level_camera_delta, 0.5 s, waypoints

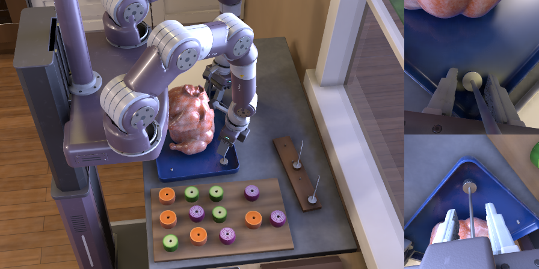R 73 1297 1069, -20 97 11, -47 0 -88, 40. L 30 1372 1339, -27 93 -24, -67 0 74, 40. Base. Camera 2195, 0 76 65, 100 0 0

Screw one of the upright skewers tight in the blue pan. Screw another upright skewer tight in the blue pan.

R502548501504444516500 L500500500 B500500500
